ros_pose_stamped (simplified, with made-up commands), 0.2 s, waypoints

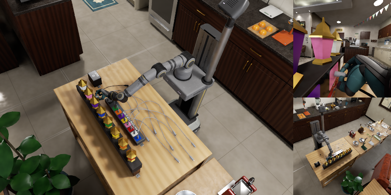R 732 -176 95, 71 -31 -63, -13 -94 31, 2, tips 10 28 90, 15 47 93, 5 38 53. Base. Camera 1068 813 1444, -38 -47 -80, -82 57 5
pose: {position: {x: 0.7323, y: -0.1757, z: 0.0953}, orientation: {x: 0.903, y: 0.003, z: 0.394, w: 0.172}}
gripper: {position: 0.0015}
thumb: {thumb_x: 0.0100, thumb_y: 0.0283, thumb_z: 0.0901}
index: {index_x: 0.0153, index_y: 0.0467, index_z: 0.0931}
middle: {middle_x: 0.0054, middle_y: 0.0381, middle_z: 0.0525}
base: {forward: 0.0000, left: 0.0000, turn_left: 0.000}

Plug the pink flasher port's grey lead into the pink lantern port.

pose: {position: {x: 0.7320, y: -0.1753, z: 0.0953}, orientation: {x: 0.902, y: 0.004, z: 0.395, w: 0.172}}
gripper: {position: 0.0000}
thumb: {thumb_x: 0.0120, thumb_y: 0.0363, thumb_z: 0.0861}
index: {index_x: 0.0173, index_y: 0.0377, index_z: 0.0881}
middle: {middle_x: 0.0054, middle_y: 0.0373, middle_z: 0.0525}
